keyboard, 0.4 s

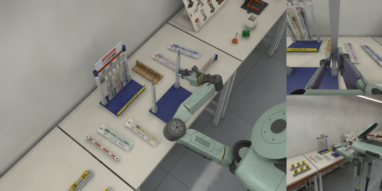R 125 1452 1126, -72 37 59, 63 0 77, 15. Base. Camera 1611, -5 83 56, 100 6 0

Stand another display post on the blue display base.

> f9 x15
